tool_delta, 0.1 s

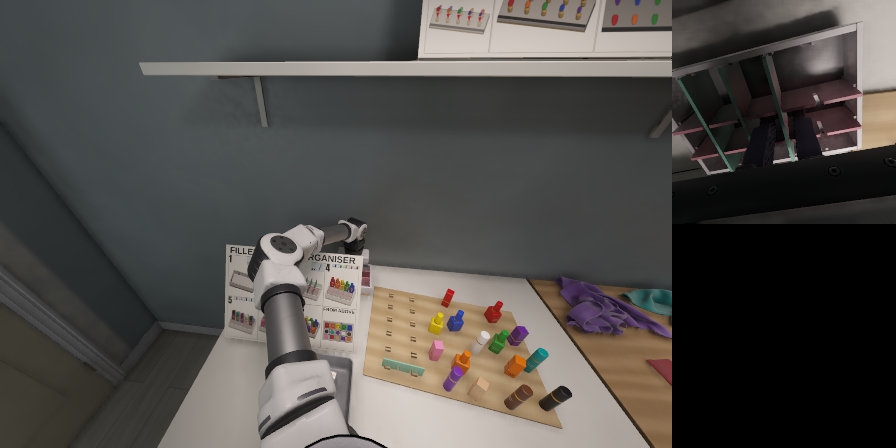R 63 664 605, 0 100 0, 99 0 -13, 20. Base. Camera 711, 0 57 82, 100 0 0

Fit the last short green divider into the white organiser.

R500500500500500500500 B500500500
